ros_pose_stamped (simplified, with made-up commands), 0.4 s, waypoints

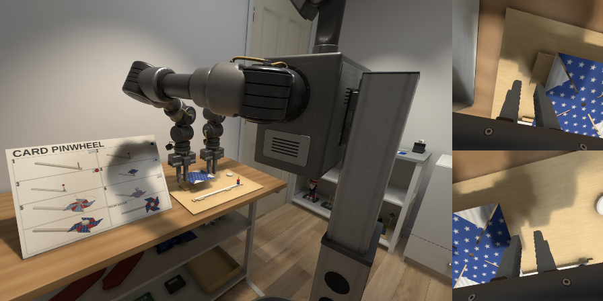R 502 -30 63, 1 -1 -100, -14 -99 0, 19. L 524 128 64, 0 1 -100, -13 -99 -1, 19. Base. Camera -168 638 458, 63 -72 -29, -74 -67 5
right_pose: {position: {x: 0.5018, y: -0.0304, z: 0.0632}, orientation: {x: 0.998, y: -0.069, z: 0.004, w: 0.003}}
right_gripper: {position: 0.0191}
left_pose: {position: {x: 0.5241, y: 0.1278, z: 0.0644}, orientation: {x: -0.998, y: 0.066, z: 0.000, w: 0.005}}
left_gripper: {position: 0.0193}
base: {forward: 0.0000, left: 0.0000, turn_left: 0.000}

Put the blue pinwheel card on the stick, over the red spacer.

right_pose: {position: {x: 0.4471, y: -0.0941, z: 0.0741}, orientation: {x: 0.998, y: -0.069, z: 0.001, w: -0.001}}
right_gripper: {position: 0.0201}
left_pose: {position: {x: 0.4694, y: 0.0591, z: 0.0741}, orientation: {x: -0.998, y: 0.068, z: 0.002, w: 0.003}}
left_gripper: {position: 0.0202}
base: {forward: 0.0001, left: 0.0000, turn_left: 0.000}
